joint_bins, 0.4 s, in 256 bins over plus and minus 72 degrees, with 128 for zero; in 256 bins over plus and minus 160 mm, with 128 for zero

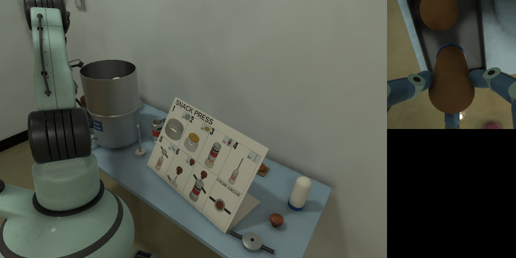R joints -38 44 69 -7 60 -163, 472 383 178, 0 0 -100, -91 -42 0, 41, tips 0 -29 145, 26 14 146, -23 14 145. Torso joints 245. Base. Camera -447 -391 727, 81 16 -56, 22 -97 4

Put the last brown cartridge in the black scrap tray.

128 131 128 128 125 128 48 128 128 128 128 128 128 128 128 128 128 128 128 128
